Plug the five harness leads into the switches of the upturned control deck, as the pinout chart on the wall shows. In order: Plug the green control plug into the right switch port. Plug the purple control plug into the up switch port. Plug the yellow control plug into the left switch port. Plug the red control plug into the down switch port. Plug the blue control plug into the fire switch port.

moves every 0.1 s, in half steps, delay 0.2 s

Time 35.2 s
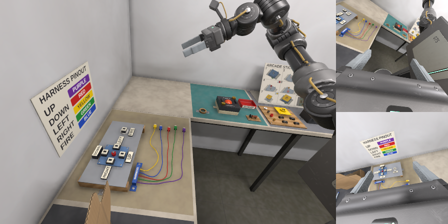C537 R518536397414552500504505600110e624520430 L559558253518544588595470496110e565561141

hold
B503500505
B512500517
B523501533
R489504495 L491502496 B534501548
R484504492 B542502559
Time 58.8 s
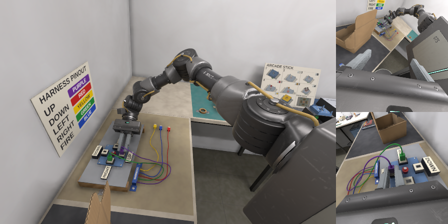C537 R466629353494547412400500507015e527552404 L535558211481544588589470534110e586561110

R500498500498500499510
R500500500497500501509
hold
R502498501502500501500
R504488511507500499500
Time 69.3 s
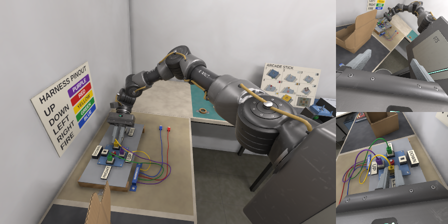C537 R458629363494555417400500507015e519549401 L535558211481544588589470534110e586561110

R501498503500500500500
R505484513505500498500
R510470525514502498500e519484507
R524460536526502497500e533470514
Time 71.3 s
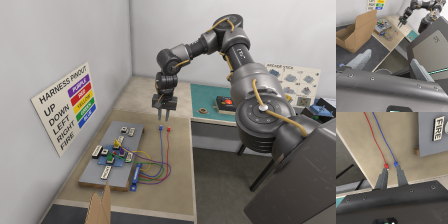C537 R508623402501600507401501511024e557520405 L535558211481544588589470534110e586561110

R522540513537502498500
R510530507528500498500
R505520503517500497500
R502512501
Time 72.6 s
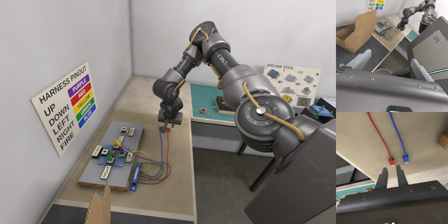C537 R516638407505588546401500512024e536530405 L535558211481544588589470534110e586561110

R504518502
hold
hold
hold
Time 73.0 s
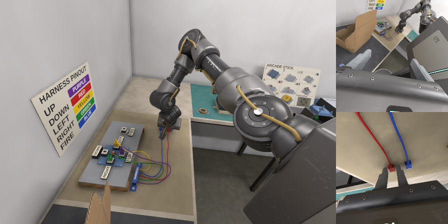C537 R516645409506586550401499513024e530535404 L535558211481544588589470534110e585561110

R500500500500500500476
hold
hold
hold
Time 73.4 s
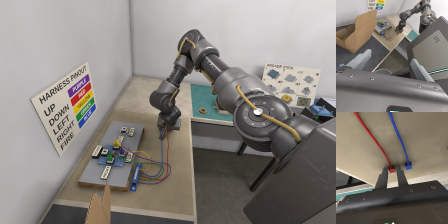C537 R516645409506586550401500513024e530535404 L535558211481544588589470534110e586561110

hold
hold
hold
hold
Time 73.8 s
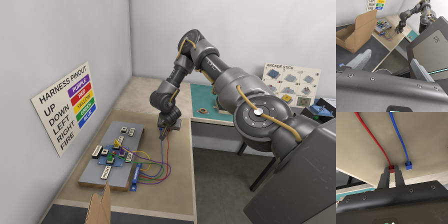C537 R516645409506586550401500513015e530535404 L535558211481544588589470534110e586561110

R496480498491500500500e532480507
R490460493479500501500e566458510
R479444483470498503500e582446509
R469436472462498504500e579452503
R452434461460500505500e560464500
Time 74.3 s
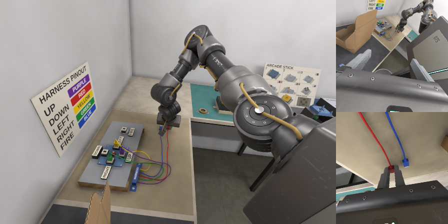C537 R514640408506590543401500513015e536531405 L535558211481544588589470534110e586561110

R442440454461500503500e536480500
R433446450461498503500
R431454446461498503500
R429456445458500504500
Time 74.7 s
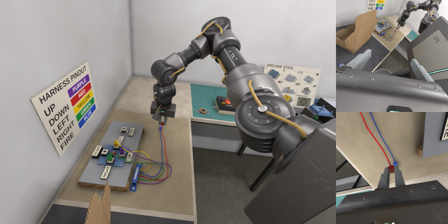C537 R504627400503599517401501512015e548523406 L535558211481544588589470534110e586561110

R428460442458500504500
R427466440460498505500e472526502
R425470439460498505500
R423474438458500504500
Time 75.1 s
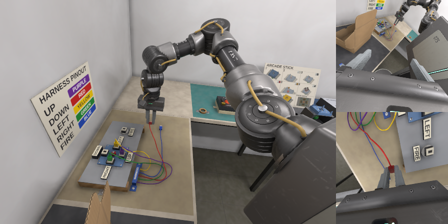C537 R490618388500599488401501511015e546524406 L535558211481544588589470534110e586561110

R424476441461500503500
R424480441461498503500
R423484438460498505500
R422490437460500505500
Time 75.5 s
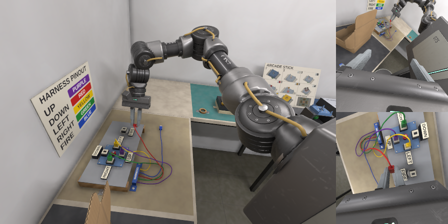C537 R474613376497592461400501509015e538530406 L535558211481544588589470534110e586561110

R422496437460500505500
R426504442460500505500
R434512448461500503500
R445524457461500503500
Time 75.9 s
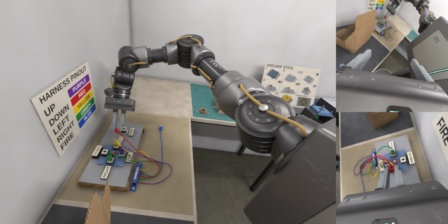C537 R458611363495577436400501508015e525538403 L535558211481544588589470534110e586561110

R460532469464500505500
R476536481471500504500
R490534493479500503500
R498526499487500503500
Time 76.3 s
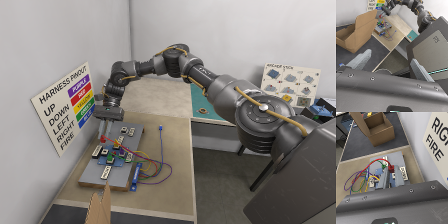C537 R448617355494557418400500507015e515547400 L535558211481544588589470534110e586561110

R502516501
R503510499
R501506498
hold
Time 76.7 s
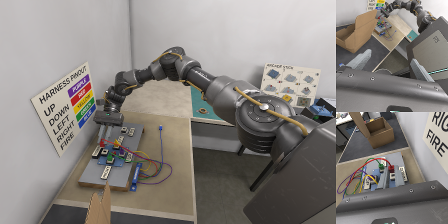C537 R447621355494551414400500507015e513550399 L535558211481544588589470534110e586561110

hold
hold
R504508500498500499500
R507516499
R505520498
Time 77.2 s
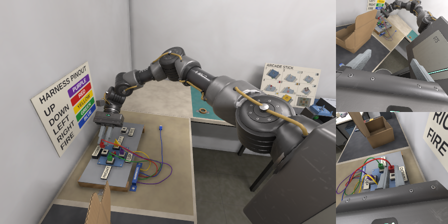C537 R447622355494551414400500507015e513550398 L535558211481544588589470534110e586561110

R503518499
R502516501
R499514502
R500518500
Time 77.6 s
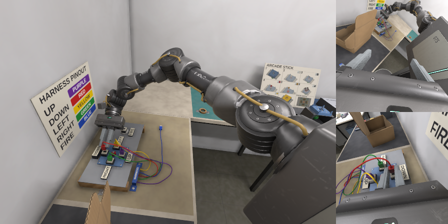C537 R448626355494550414400500507015e512551398 L535558211481544588589470534110e586561110

R500522500
R500528500
R500530500
R500524500
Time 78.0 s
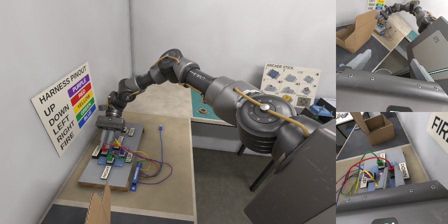C537 R448628355494549413400499507015e511552398 L535558211481544588589470534110e585561110

R500524500
hold
hold
R500512500
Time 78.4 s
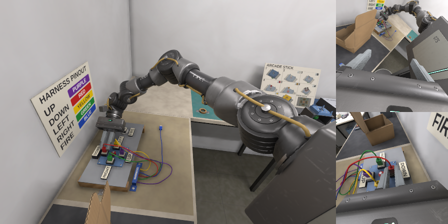C537 R448629355494549413400499507015e511553397 L536558210481544588589470534110e586561110

R500500500
R500498500
hold
hold
hold
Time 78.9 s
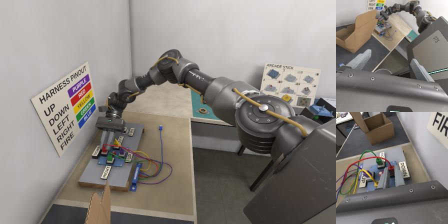C537 R448629355494550414400500507015e511552398 L535558211481544588589470534110e586561110

hold
R500498500500500500510
R500500500500500500509
hold
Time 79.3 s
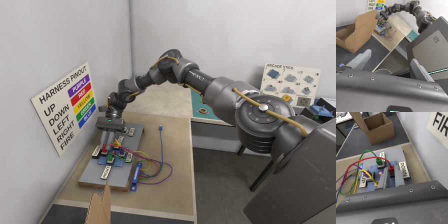C537 R448629355494550414400500507015e511552398 L535558211481544588589470534110e585561110

R501498503
R503486513507500499500
R508472524513500500500
R520462537525500499500
